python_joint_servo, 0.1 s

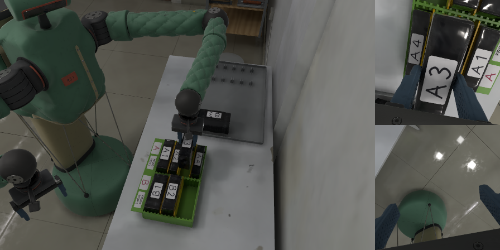R joints 108 92 -91 132 101 -103 59, 485 -499 234, 0 0 -100, -32 -95 0, 110. L joints 99 27 -94 105 98 -88 7, 713 -27 176, 0 0 -100, -95 -32 0, 44. Torso joints 524. Camera 1077 -667 1104, -33 58 -75, 86 50 1
right.servo_j([1.881, 1.611, -1.586, 2.300, 1.759, -1.794, 1.038])
right.gripper.move(0.110)
left.servo_j([1.728, 0.473, -1.635, 1.836, 1.702, -1.539, 0.115])
left.gripper.move(0.044)
torso.move(0.524)

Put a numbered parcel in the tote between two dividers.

left.servo_j([1.727, 0.473, -1.645, 1.835, 1.699, -1.529, 0.115])
left.gripper.move(0.034)
